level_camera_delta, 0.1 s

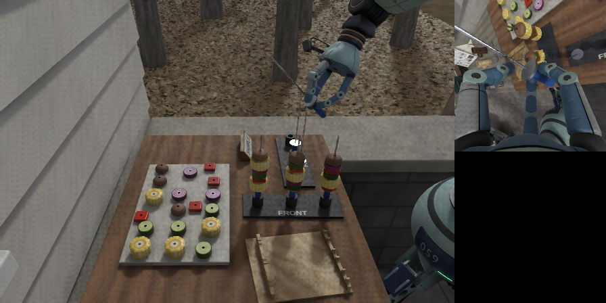R 213 380 750, -47 78 -41, 69 61 39, 27, tips 0 -36 146, 22 9 151, -3 4 144. Base. Camera 656, -1 57 82, 100 1 0

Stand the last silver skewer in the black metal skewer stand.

R515504561495496518485t500500500i483494493m513503494 B500500500
